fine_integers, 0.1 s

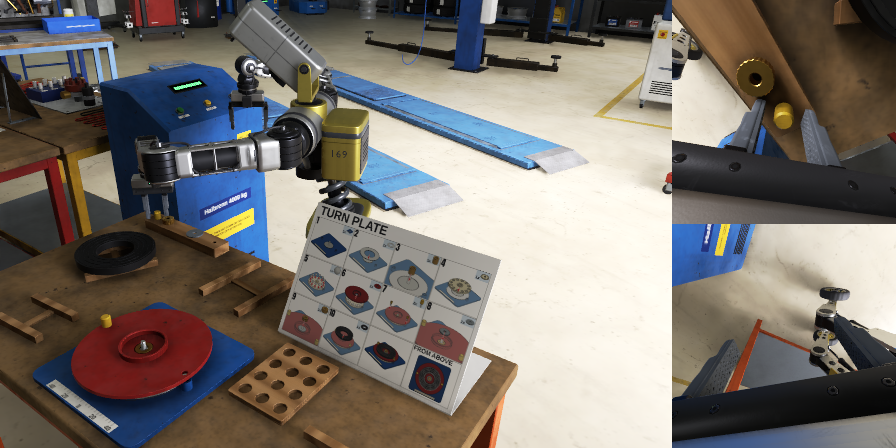R 341 -322 182, 1 0 -100, -97 -26 0, 104. L 468 153 45, 0 0 -100, 93 38 0, 40. Base. Camera -359 1551 793, 18 -87 -45, -98 -21 1
34078,-32177,18200,-24944,19085,-103,10440,46772,15278,4516,-17550,-26034,-17,4036,0,0,0

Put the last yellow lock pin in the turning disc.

34078,-32176,18201,-24945,19085,-102,10440,46773,15277,4513,-17569,-26021,-18,36,-4,4,3
